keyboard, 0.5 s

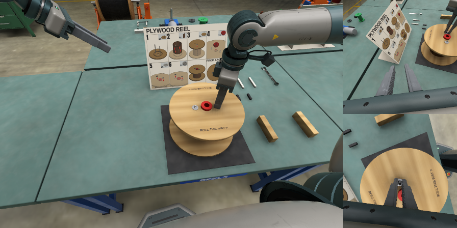R 174 426 381, 0 100 -1, -38 -1 -93, 12. L -233 278 518, 57 74 36, 54 0 -84, 29. Base. Camera 1449, 0 79 61, 100 0 0

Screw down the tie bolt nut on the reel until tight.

R> e22 x12
